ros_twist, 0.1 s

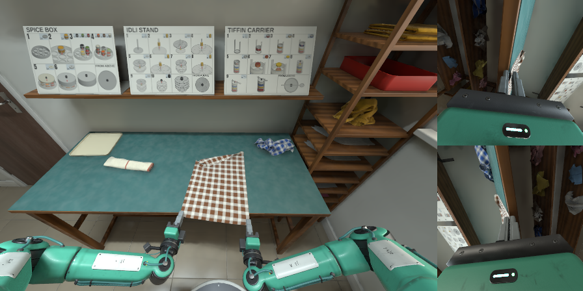R 413 -131 785, 97 -5 -22, -22 0 -97, 2. L 447 171 786, 97 -11 -22, 22 -2 97, 8. Base. Head 0 42. Camera 137 1 1495, 74 0 -67, 0 -100 0

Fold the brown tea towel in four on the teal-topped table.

right_twist: {linear: {x: 0.000, y: 0.000, z: 0.000}, angular: {x: 0.00, y: 0.00, z: 0.00}}
right_gripper: {position: 0.000}
left_twist: {linear: {x: 0.000, y: 0.000, z: 0.000}, angular: {x: 0.00, y: 0.00, z: 0.00}}
left_gripper: {position: 0.000}
cmd_vel: {linear: {x: 0.000, y: 0.000}, angular: {z: 0.00}}
head: {pan: 0.00, tilt: 0.00}
